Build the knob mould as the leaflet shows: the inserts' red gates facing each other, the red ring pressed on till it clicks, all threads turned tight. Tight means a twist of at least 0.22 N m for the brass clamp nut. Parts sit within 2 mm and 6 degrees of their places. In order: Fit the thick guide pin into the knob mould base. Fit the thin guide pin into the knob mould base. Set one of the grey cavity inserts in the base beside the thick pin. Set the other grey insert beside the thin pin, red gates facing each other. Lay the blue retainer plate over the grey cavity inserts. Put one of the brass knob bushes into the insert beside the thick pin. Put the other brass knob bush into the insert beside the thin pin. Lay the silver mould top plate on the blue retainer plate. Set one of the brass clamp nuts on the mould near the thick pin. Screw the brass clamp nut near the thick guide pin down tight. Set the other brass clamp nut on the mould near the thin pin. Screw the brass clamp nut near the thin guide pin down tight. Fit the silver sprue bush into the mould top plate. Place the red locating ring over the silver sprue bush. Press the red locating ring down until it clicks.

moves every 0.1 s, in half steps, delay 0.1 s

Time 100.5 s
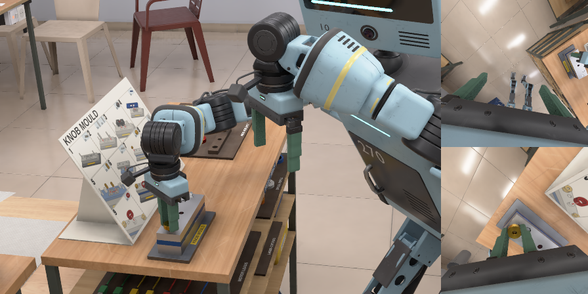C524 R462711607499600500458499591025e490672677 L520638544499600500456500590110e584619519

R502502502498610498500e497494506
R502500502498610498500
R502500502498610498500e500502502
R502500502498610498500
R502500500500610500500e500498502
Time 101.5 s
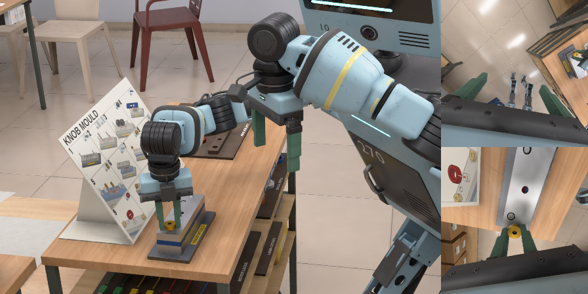C524 R462711607500600500600500504033e490673677 L520638544499600500456500590110e584619519

R500500500500504500500
R500500498500494500500
R500500498500456500500
R500500500500416500500e497486506
R500500502500396500500
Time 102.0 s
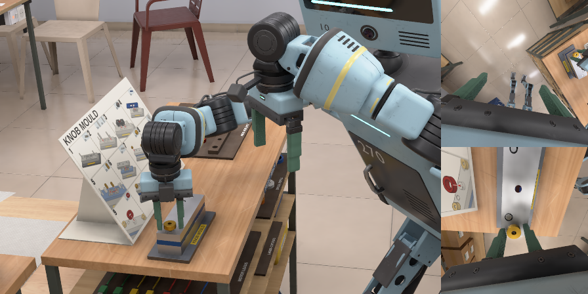C524 R463711607500600500598500522036e489672677 L520638544499600500456500590110e584619519

R500498502500394500500
R500500500500394500500
R500500500500392500500e497486504
R500500500500392500500
R500498500500394500500
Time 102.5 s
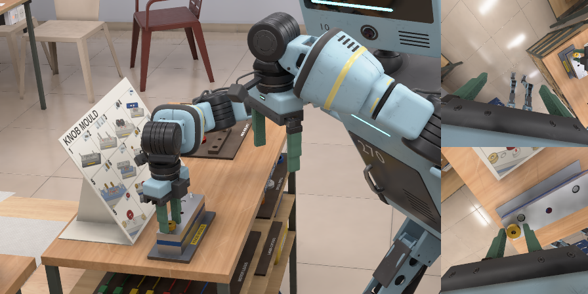C524 R462711607500600500535500594036e489669678 L520638544499600500456500590110e584619519

R500500500500394500500
R500500500500394500500
R500500500500394500500e498488502
R500500500500392502500
R500500500500392502500
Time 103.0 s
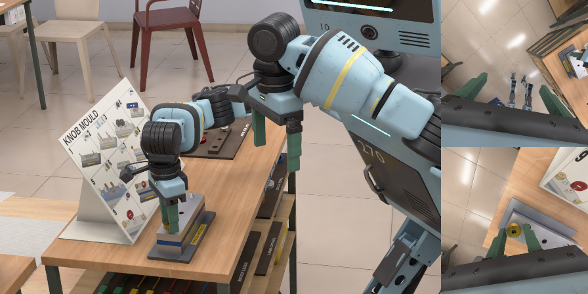C524 R462711607500600500441500581036e488667679 L520638544499600500456500590110e584619519

R500500500500394500500
R500500500500394500500e498490500
R500500498500392500500
R500500500500394500500
R500502500500394500500
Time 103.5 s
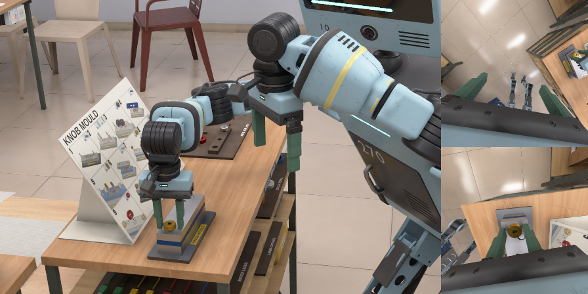C524 R462711607500600500400500495036e488665679 L520638544499600500456500590110e584619519

R500500500500392502500e498490500
R500500500500392502500
R500498500500394500500
R500500500500394500500
R500500500500394500500e500492502
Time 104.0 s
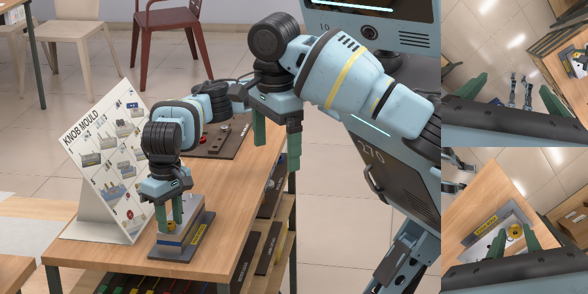C524 R463711607500600500450500414036e488664679 L520638544499600500456500590110e584619519

R500500500500392502500
R500500500500394500500
R500502502500394500500
R500500500500394500500e500492502
R500500500500400500500
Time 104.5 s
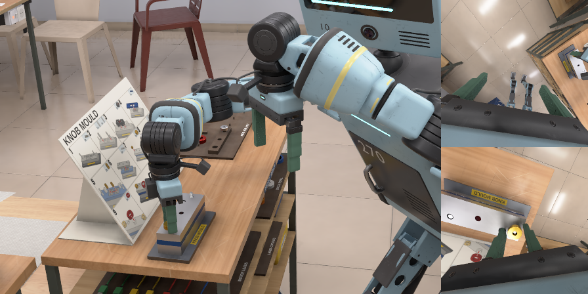C524 R462711607500600500545500411036e488663679 L520638544499600500456500590110e584619519

R500500500500436500500
R500500500
hold
R500500500500500500464
R500500500
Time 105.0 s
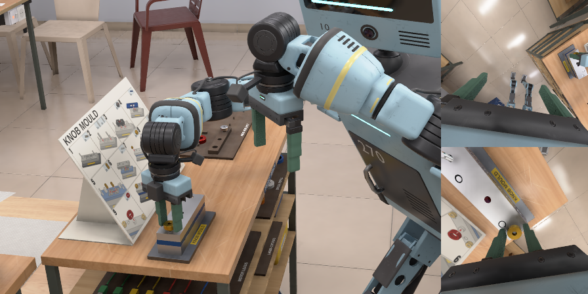C524 R462711607500600500575500434036e488662679 L520638544499600500456500590110e584619519

hold
hold
hold
hold
R500500500500546500500
R500500500500594500500
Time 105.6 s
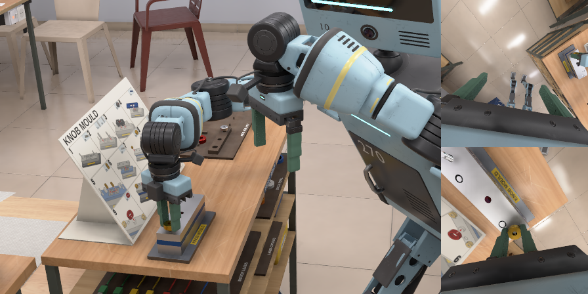C524 R462711607500600500566500425025e488663679 L520638544499600500456500590110e584619519

R500500500500612500500e500500502
R500500500500612500500
R500500500500612500500
R500500502500612500500
R500500502500612500500e500502500
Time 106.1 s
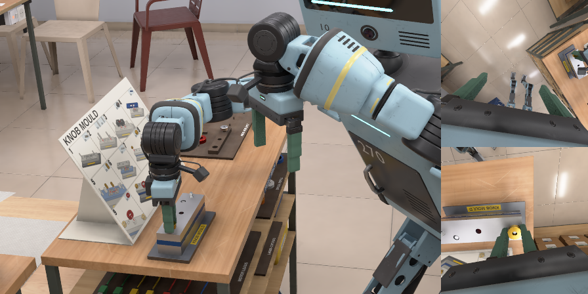C524 R463711607500600500469500405025e488664679 L520638544499600500456500590110e584619519

R500500502500612500500
R500500502500614500500
R499500504500614500500
R499500504500612498500e500502502
R501500504500612498500
